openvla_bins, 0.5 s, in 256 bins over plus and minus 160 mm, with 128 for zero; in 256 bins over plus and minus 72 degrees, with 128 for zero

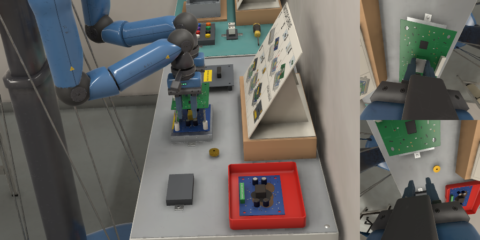R 22 -20 1767, 9 87 49, 99 -5 -10, 31. L 37 -93 1915, 9 87 49, -99 5 10, 23. Base. Camera 987, -9 -87 -49

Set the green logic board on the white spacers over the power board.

128 128 128 128 128 128 83 128 137 133 128 128 128 0 128 128 128
